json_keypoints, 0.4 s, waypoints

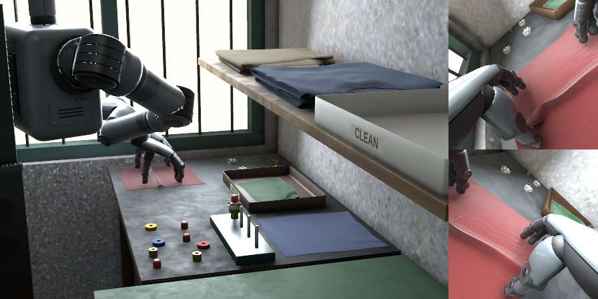R 445 200 23, 1 0 -100, 94 -34 1, 83, tips 16 -3 124, 28 96 125, 6 97 125, -17 97 121. L 501 363 23, 1 -1 -100, -94 35 -2, 83, tips 17 4 124, 28 -97 125, 6 -96 125, -17 -96 121. Base. Camera -483 -1568 633, 53 81 -26, 84 -55 -1
{"right": {"points": [442.9, 200.3, 143.1, 396.1, 217.8, 22.4, 493.0, 182.4, 23.8], "thumb": [16.3, -3.3, 123.6], "index": [28.1, 95.9, 125.0], "middle": [5.6, 96.7, 124.8], "ring": [-17.1, 96.6, 120.7]}, "left": {"points": [499.3, 364.4, 142.6, 452.5, 381.1, 21.7, 549.4, 345.0, 23.5], "thumb": [16.6, 3.6, 123.9], "index": [28.1, -96.6, 124.6], "middle": [5.6, -96.3, 124.8], "ring": [-17.0, -96.2, 121.1]}, "base": [0.0, 0.0, 0.000]}

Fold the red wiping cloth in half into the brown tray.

{"right": {"points": [442.2, 200.1, 138.5, 395.3, 217.6, 17.9, 492.0, 182.3, 19.1], "thumb": [15.8, -3.0, 123.1], "index": [28.3, 96.5, 125.2], "middle": [5.6, 96.2, 125.0], "ring": [-17.0, 96.7, 120.6]}, "left": {"points": [496.2, 364.9, 138.1, 449.4, 381.7, 17.3, 546.3, 345.6, 18.9], "thumb": [16.8, 3.4, 123.9], "index": [28.4, -96.6, 124.6], "middle": [5.6, -95.6, 124.8], "ring": [-17.4, -96.4, 121.0]}, "base": [0.1, 0.0, -0.001]}
